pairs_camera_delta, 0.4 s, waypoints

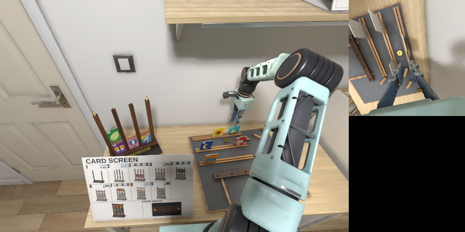R 324 23 912, 0 70 72, -15 -71 69, 22. Base. Camera 829, 0 -69 -72

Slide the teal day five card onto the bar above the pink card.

position x=+27 y=-2 z=+10 rotation rx=+0.3 ry=+0.3 rz=-0.1 | base forward=+0 left=+0 turn_left=+0.0
